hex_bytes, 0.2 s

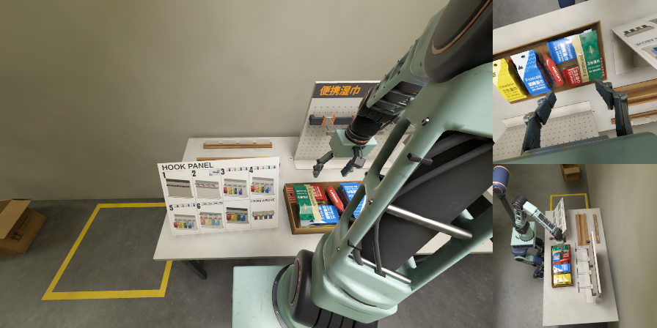R 301 494 395, -1 100 10, -100 0 -4, 92. Base. Camera 716, 0 75 66, 100 0 0

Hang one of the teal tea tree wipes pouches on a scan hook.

97B9AB949800800800551800800800
